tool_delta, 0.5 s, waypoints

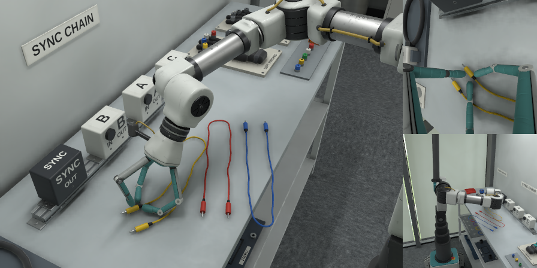R -149 717 589, -44 84 -34, 66 55 51, 22, tips 0 -17 167, 15 8 168, -15 8 168. Base. Camera 714, 0 64 77, 100 0 0

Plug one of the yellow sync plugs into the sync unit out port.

R503505507500510515501t500500500i500500500m500500500 B500500500
